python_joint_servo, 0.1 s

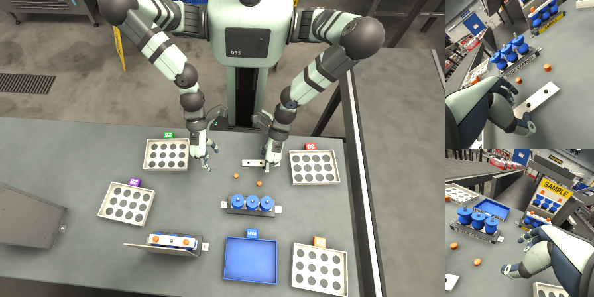R joints 139 23 40 123 34 19 23, 509 -81 1009, 11 41 -90, 97 -25 1, 36, tips 13 6 104, 13 72 105, 6 37 62, -9 33 55. L joints 129 13 31 128 26 33 17, 456 85 903, 2 -27 -96, -100 -9 1, 28, tips 13 -12 91, 13 -68 91, 5 -37 63, -9 -34 56. Torso joints 730. Base. Camera 829 18 1771, -43 -8 -90, -10 99 -4
right.servo_j([2.432, 0.403, 0.693, 2.153, 0.589, 0.325, 0.403])
right.gripper.move(0.036)
right.move_thumb(0.013, 0.006, 0.104)
right.move_index(0.013, 0.072, 0.105)
right.move_middle(0.006, 0.037, 0.062)
right.move_ring(-0.009, 0.033, 0.055)
left.servo_j([2.259, 0.225, 0.532, 2.243, 0.447, 0.567, 0.290])
left.gripper.move(0.028)
left.move_thumb(0.013, -0.012, 0.091)
left.move_index(0.013, -0.068, 0.091)
left.move_middle(0.005, -0.037, 0.063)
left.move_ring(-0.009, -0.034, 0.056)
torso.move(0.730)
base.move(0.000, 0.000, 0.000)

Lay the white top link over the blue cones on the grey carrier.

right.move_thumb(0.012, 0.006, 0.104)
left.servo_j([2.197, 0.195, 0.527, 2.218, 0.440, 0.621, 0.296])
left.gripper.move(0.023)
left.move_thumb(0.014, -0.016, 0.091)
left.move_index(0.014, -0.063, 0.091)
left.move_middle(0.006, -0.037, 0.063)
left.move_ring(-0.009, -0.033, 0.056)
